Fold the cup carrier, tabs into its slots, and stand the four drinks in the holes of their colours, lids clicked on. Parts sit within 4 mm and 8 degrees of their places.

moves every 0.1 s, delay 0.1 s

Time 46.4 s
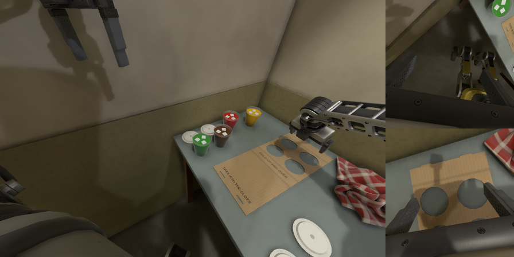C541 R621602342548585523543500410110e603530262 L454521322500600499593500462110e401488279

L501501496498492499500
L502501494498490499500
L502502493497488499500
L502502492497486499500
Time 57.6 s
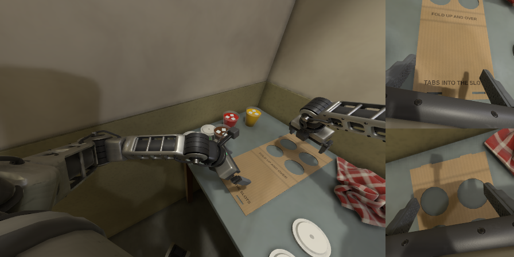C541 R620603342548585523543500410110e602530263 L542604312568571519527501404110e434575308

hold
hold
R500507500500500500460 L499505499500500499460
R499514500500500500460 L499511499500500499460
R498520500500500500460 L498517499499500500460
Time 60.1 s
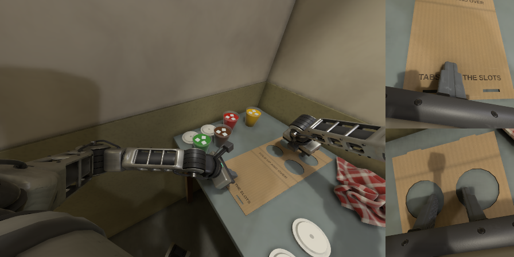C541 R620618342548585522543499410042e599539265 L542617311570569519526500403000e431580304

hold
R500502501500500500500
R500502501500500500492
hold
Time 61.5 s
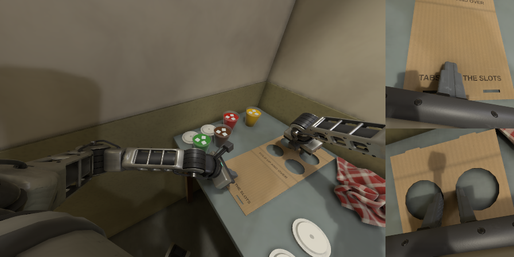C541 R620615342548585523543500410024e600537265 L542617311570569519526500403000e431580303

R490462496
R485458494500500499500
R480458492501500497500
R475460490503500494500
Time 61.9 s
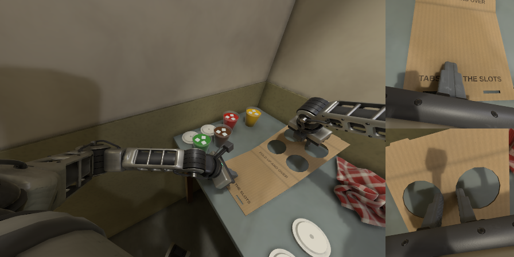C541 R616599340549584523543500410024e604527262 L542617311570568519526500403000e431580303

R471464487503500493500
R468468486503500493500
R465473485504500491500
R464478484506500488500
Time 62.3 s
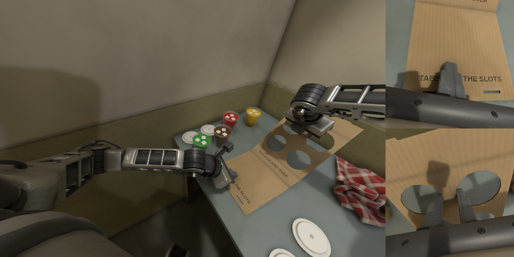C541 R604583334558577527542500409025e603516260 L542617311570568519526500403000e431580303

R470485487505500490500
R479492492503500494500
R494499499500500499500
R506504505498499504500
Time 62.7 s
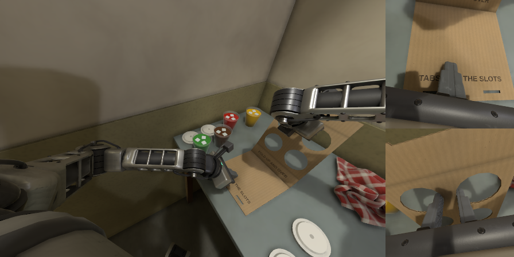C541 R592576329569564532542500409024e598510262 L542617311570568519526500403000e432580303

R519511510496499509500
R527516514495500510500
R531522516495500509500
R532526516497500507500
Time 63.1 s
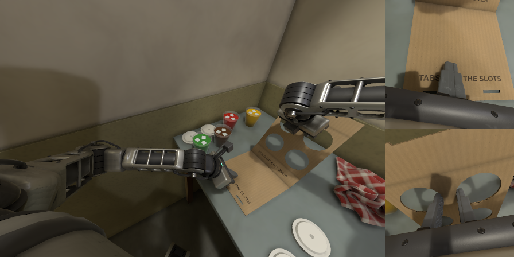C541 R599579332561574529542500409024e602513260 L542617311570568519526500403000e431580304

R529528514498500506500
R524528512498500504500
R517523509499500503500
R511515506499500501518
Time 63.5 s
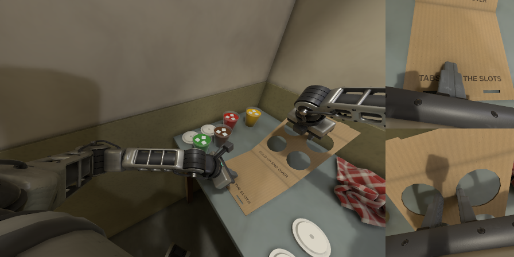C541 R611590338553581525543500409025e604521260 L542617311570568519526500403000e431580303

R505508503500500500500
hold
hold
R501501501
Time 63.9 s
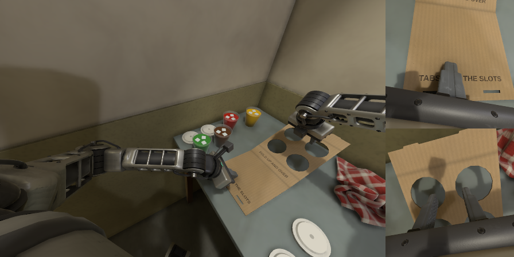C541 R613594339552582524543500410043e604524261 L542617311570568519526500403000e431580303

R502505502
R503510502
R504512502
R504511502
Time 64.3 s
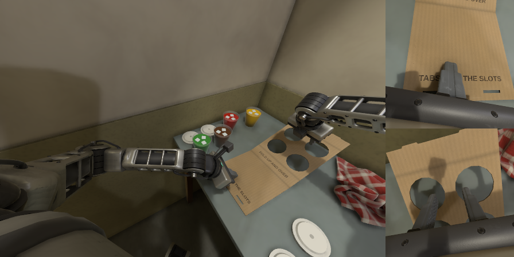C541 R614596339552582524543500410043e604525261 L542617311570568519526500403000e431580303

R503507502
hold
hold
hold
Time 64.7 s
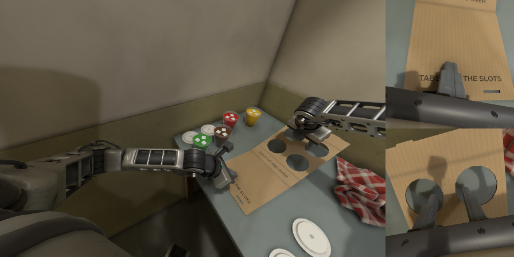C541 R615599340552582525543500410043e604527262 L542617311570568519526500403000e431580303

hold
hold
R500501501
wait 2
R505507503
R509513505
R511515506500500499500
R510513505
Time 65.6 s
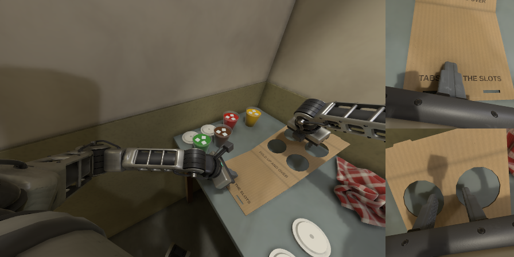C541 R617601341552582524543500410043e603529262 L542617311570568519526500403000e431580303

R507509503
hold
hold
R500500501500500500477
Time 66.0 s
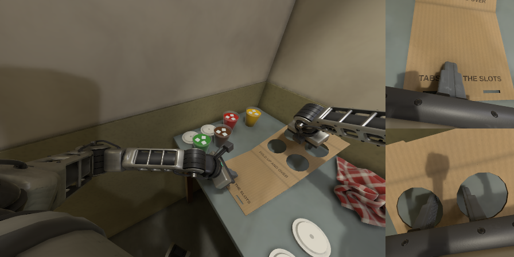C541 R620605342553581525543500410043e602532263 L542617311570568519526500403000e431580303

R500500501
hold
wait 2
R500501501500500500493
hold
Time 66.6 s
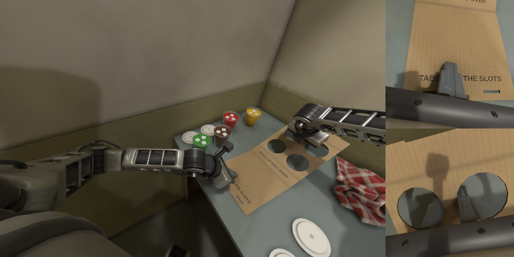C541 R620605342553581525543500410024e602532263 L542617311570568519526500403000e431580304

hold
R497495500500500500504
R493487498501500499500
R487477495501500497500
R481470492501500497500
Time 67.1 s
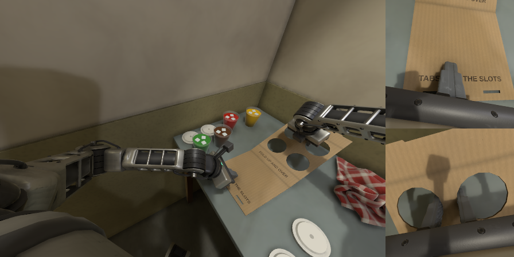C541 R618601341555580526543500410024e603530263 L542617311570568519526500403000e431580303

R475468489502500497500
R471469487502500496500e498473496
R467473485502500495500
R465477484502500494500
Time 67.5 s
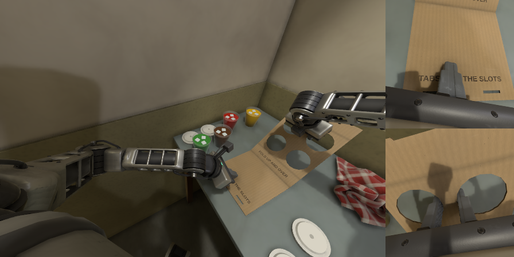C541 R608586336560574529543500410025e603519261 L542617311570568519526500403000e431580304

R463481483503500493500
R461486482503500493500
R459491482503500492500
R459496481503500491500
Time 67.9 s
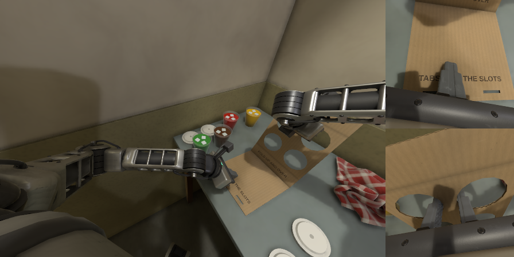C541 R593577329570564533542500409025e599511262 L542617311570568519526500403000e431580304

R459501482504499491492
R462505483504499492500
R470508487502500494500
R481509492500500498500
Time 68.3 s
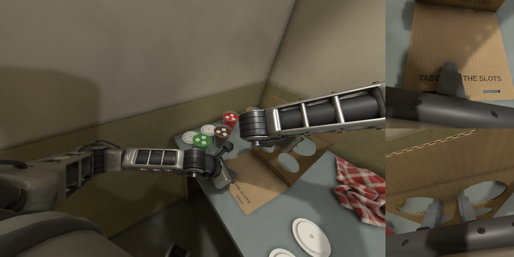C541 R578575322580547538543501410025e587510269 L542617311570568519526500403000e432580304

R494509498
R505509503
R513510507497500505500
R518513509497500505500
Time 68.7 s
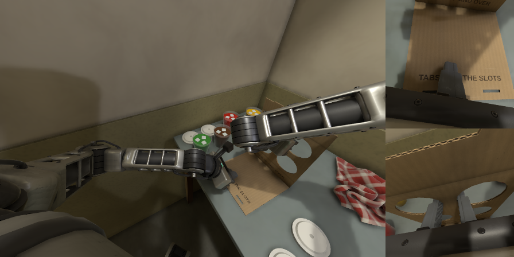C541 R576575322581545538543501410025e584510271 L542617312570568519526500403000e432580304

R519517510
R519521510497500504500
R517526509497500505500
R513527507496500506500
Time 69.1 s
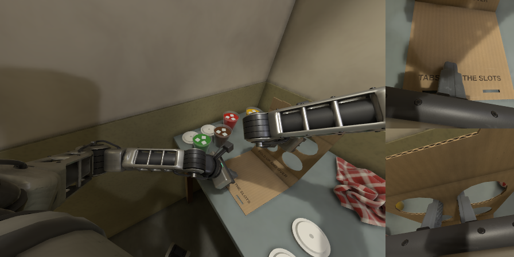C541 R585577325580547538543501410025e588511269 L542617312570568519526500403000e432580304

R508524504
R504520503497500505500
R501515501
R500509501497500504500
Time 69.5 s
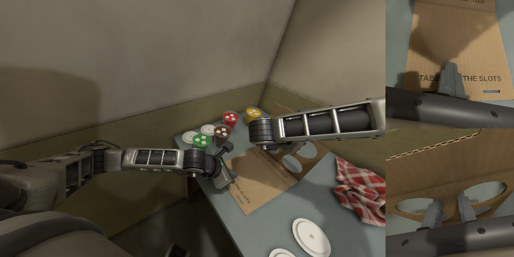C541 R589584327578550537542500409025e590515269 L542617311570568519526500403000e431580304

R502504502497500505500
R507501504496500506500
R515498508496500508500
R521496511495500509500
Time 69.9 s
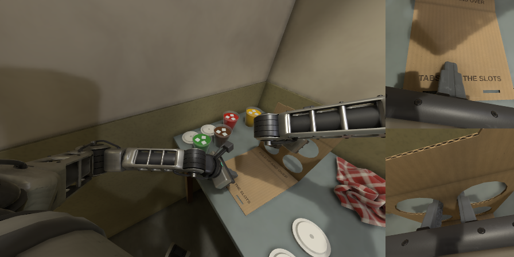C541 R591584328575556535543500409025e592515268 L542617311570568519526500403000e432580304

R521495511497500507500
R515497508498500504519
R508499505
hold
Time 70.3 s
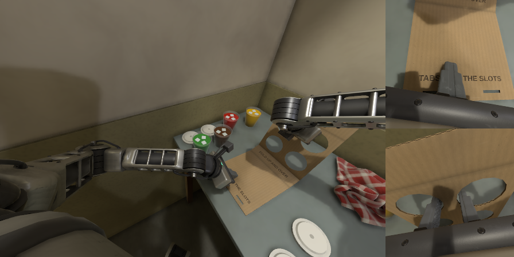C541 R598582332569565532542500409043e598513263 L542617311570568519526500403000e431580304

hold
R500501500
R497498499
R493495497
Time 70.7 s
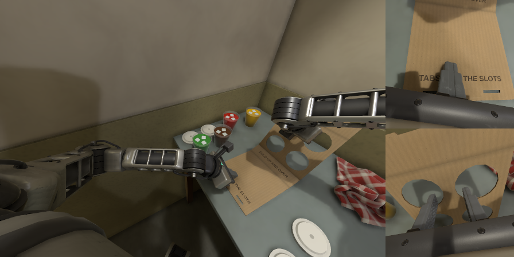C541 R598582332570564532542500409044e598513263 L542617311570568519526500403000e431580303

R487489494
R484485493
R486487494
R491493496
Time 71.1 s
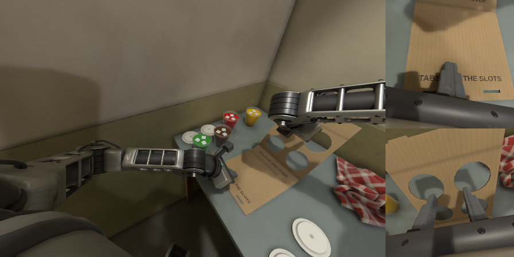C541 R592577329570564533543500410044e597510263 L542617311570568519526500403000e432580304

R496497499
hold
hold
hold
R502497501502504503540
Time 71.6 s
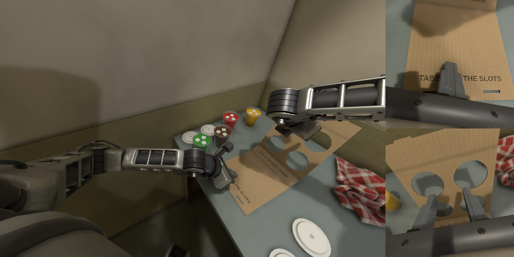C541 R591575328570564533542500409044e596509263 L542617311570568519526500403000e431580303

R504493502504510506540 L497513499
R507488503508517510535
R509485503510523514500
R510483503511525515500
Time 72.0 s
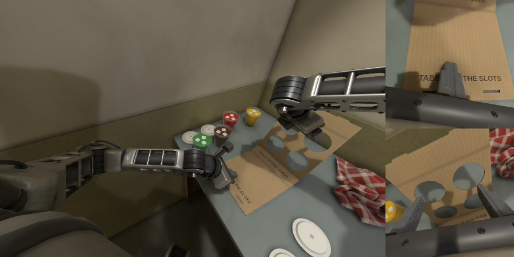C541 R593571329567569526524512404091e597508262 L542617311571568519526500403000e431580303

R509483504511525515500
R509485504512526515500
R509486504512526515500
R509487505511525515500
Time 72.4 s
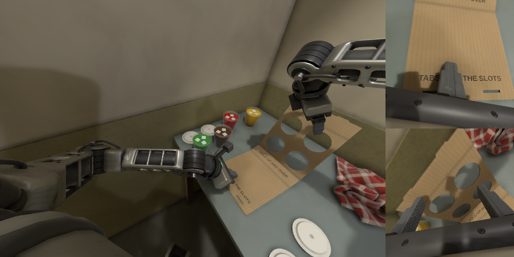C541 R597564330558580514481530406091e599508260 L542617311571568519526500403000e431580303

R508488505511525515500
R508490505511526515500
R508490506512526515500
R508491506512525515500
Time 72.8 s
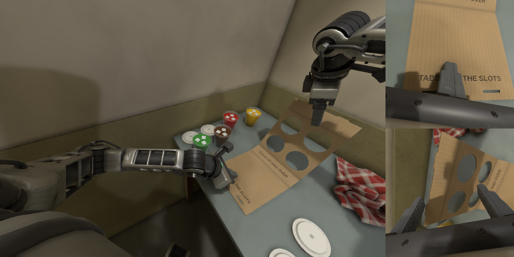C541 R600558332542590509441535427091e601509259 L542617311571568519526500403000e431580303

R508492506511524515500
R506494505508519512500
R504497504506513507500
R503504504503506503500
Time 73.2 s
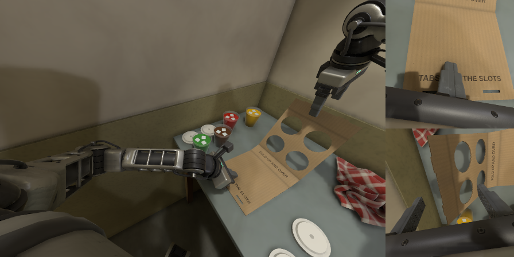C541 R602555334527596511415529455091e603510258 L542617311571568519526500403000e431580303

R505512504
R507521504
R507527504500500500460
R505525503501500500460
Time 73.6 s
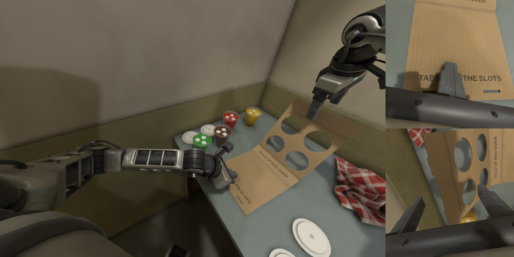C541 R605561335526596512414529459090e604513258 L542617311571568519526500403000e431580303

R503517502501500498460
R499509500502500496460e502499498
R496504499503500494464e501494497
R495502499504500491500
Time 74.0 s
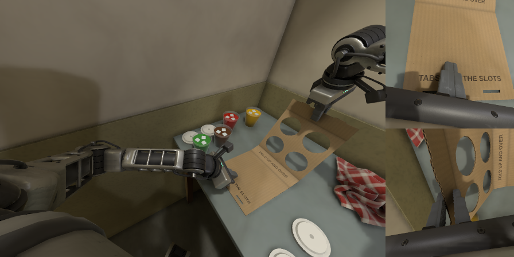C541 R605567335530594514415533460007e606515257 L542617311571568519526500403000e431580303

R496500499505500489500
R497501500503500492500
R500501501501500497500
hold
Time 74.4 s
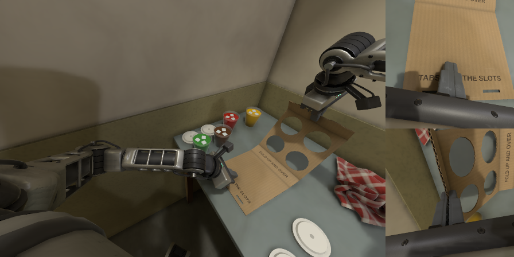C541 R603567334540589519419545462002e606513256 L542617311571568519526500403000e431580304

hold
R506506504502500495500
R512511507504500490500
R516516509506500487500
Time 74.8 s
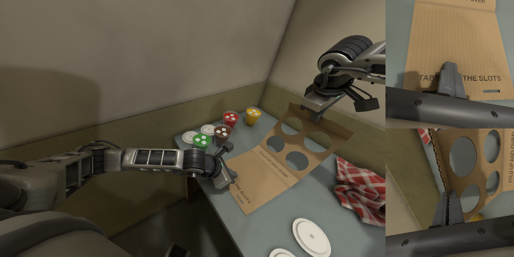C541 R605568335544587521421549463002e606513256 L542617311571568519526500403000e431580304

R519519510507500485500
R519521510507500484500
R519522510507500484500
R519525510508500483500
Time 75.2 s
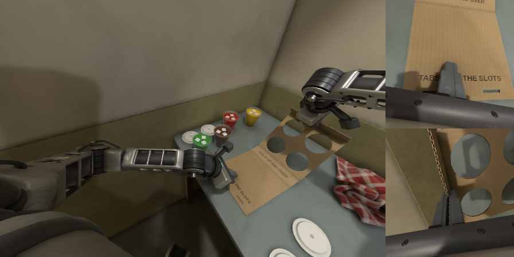C541 R613576339561573530434568469002e606516258 L542617311571568519526500403000e431580303

R519528510508500483500
R518530510507500484500
R518531509507500485500
R514525507505501488500
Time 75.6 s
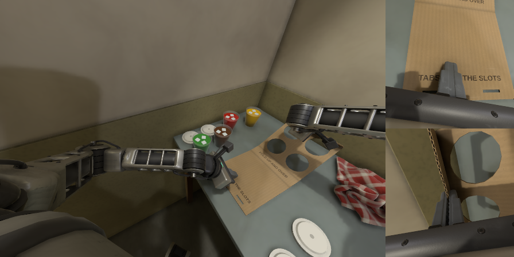C541 R620588342576553537452585477002e603525262 L542617311571568519526500403000e431580303

R509516504504501492500
R503502501501501497500
R497489498498501502500
R490475494496501507500
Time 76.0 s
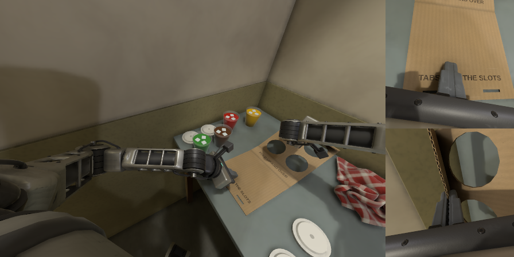C541 R622593343580545539459589481002e600531265 L542617311571568519526500403000e431580303

R483466491494501511500
R477463488493501513500
R473464487493501514500
R469467485493501514500e503473489
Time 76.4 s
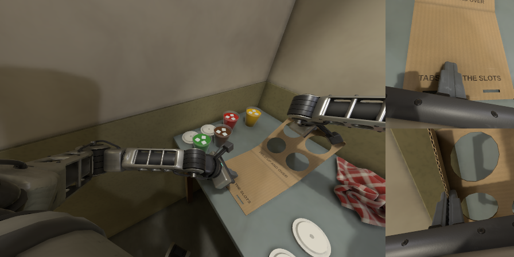C541 R614578339571561535445579474002e604521261 L542617311571568519526500403000e431580303

R468471485493501514500
R474479488494500511500
R483488492496500507540
R492495496498500504540
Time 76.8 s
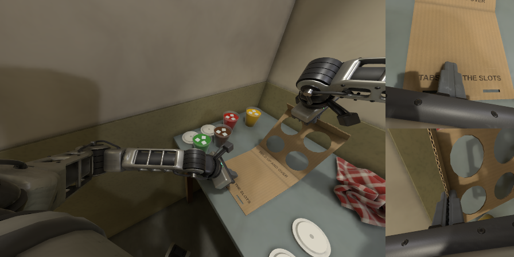C541 R602567334560575529432566468002e605512257 L542617311571568519526500403000e431580303

R498499500499500502537
hold
hold
hold
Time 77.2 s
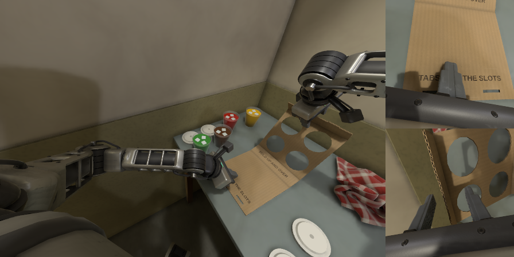C541 R601566333558577528431564467051e605511257 L542617311571568519526500403000e431580303

R500500500
R497497499
R494492498
R488485496
R485480494
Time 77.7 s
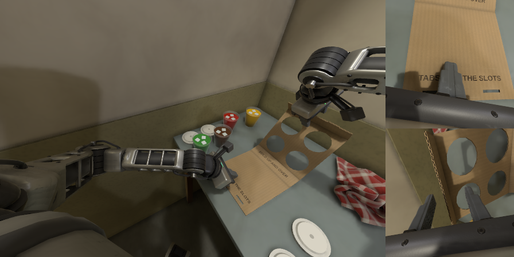C541 R599564332558577528431564467051e604510256 L542617311571568519526500403000e431580303

R487482494
R491488496
hold
R499500501
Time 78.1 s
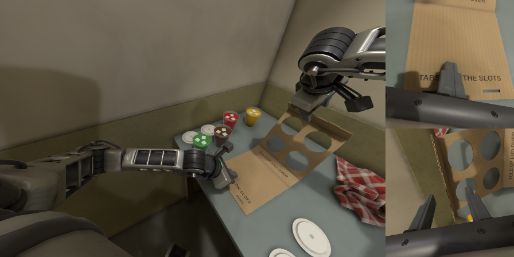C541 R594557329558577528431564467051e603506256 L542617311571568519526500403000e431580303

R500501501
hold
R501500501
R503498503497495500500
R505496504494489500500
R508494506490482500500
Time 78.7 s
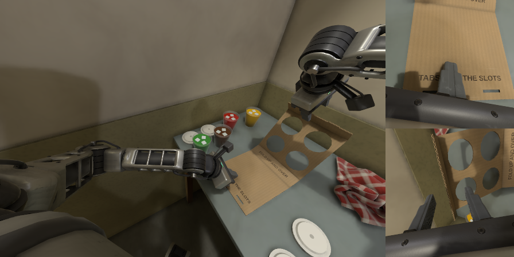C541 R594557330557577528432564464051e603506255 L542617311571568519526500403000e431580303

R511491507486476501500
R512491508485473501500
R512494507485472501500
R512498507484472501500
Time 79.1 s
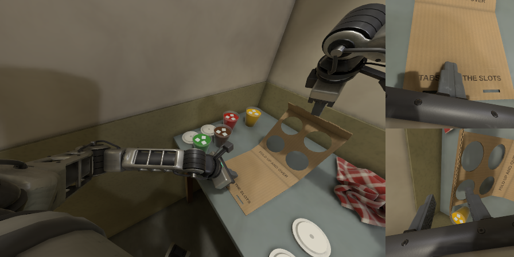C541 R598553332547583530448554433051e606505252 L542617311571568519526500403000e431580303

R513501507484472501500
R512506507484472501500
R512510506485472501500
R512515506485472500500
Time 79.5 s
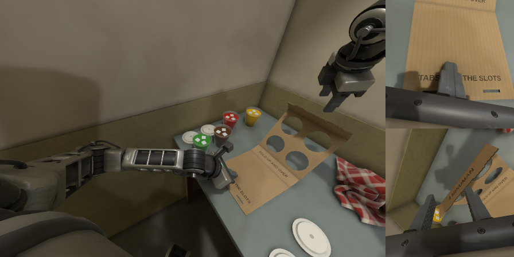C541 R603553335533591527481534408051e607507252 L542617311571568519526500403000e431580303

R513517506484472500500
R512520506484472501500
R512521505485473501500
R510518504489478500500
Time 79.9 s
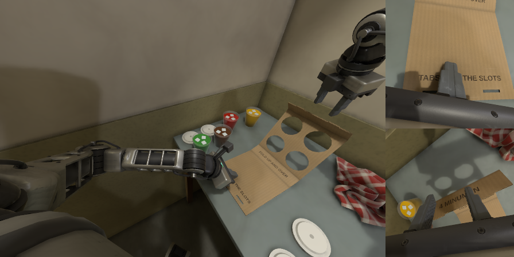C541 R608560337522596516521512403051e605513257 L542617311571568519526500403000e431580303

R507513503492485500500
R505513502496493500500
R504517502
R506527503
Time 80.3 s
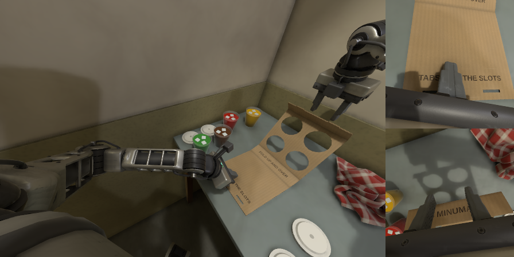C541 R611566338519598509543500410051e602517261 L542617311571568519526500403000e431580303

R505533503500500500500
R492526497498500502500
R477512490498500504500
R466500485498500506500
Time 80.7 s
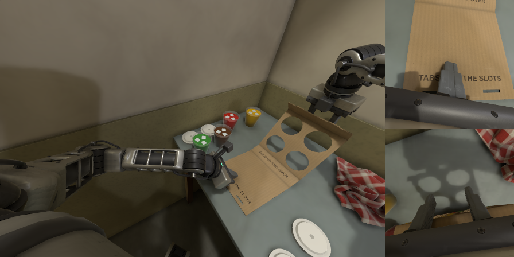C541 R611577338518598508543499410051e603522261 L542617311571568519526500403000e431580303

R461495482497500507500e507490491
R460496481496500507500
R461500482496500506500
R463504483496500508500
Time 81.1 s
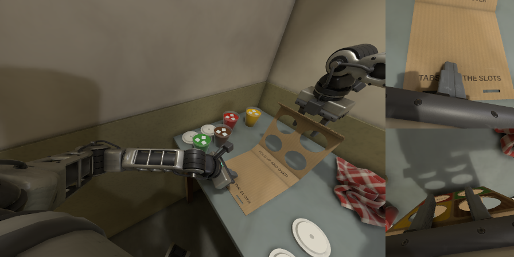C541 R595576330509600504543500410051e606519258 L542617311571568519526500403000e431580303

R464507483496500510500
R466510484494500512500
R467512485493500513500
R467514485493500514500
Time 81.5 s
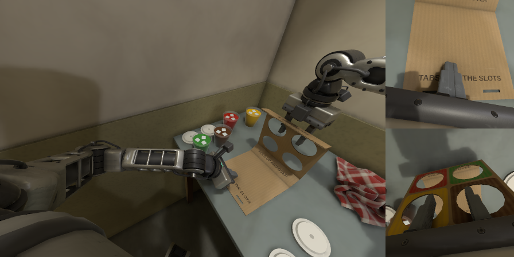C541 R580579323495600498543500410051e608521257 L542617311571568519526500403000e431580303

R468513486493500515500
R475510489494500512500
R483507492496500508500
R491504496498500504500
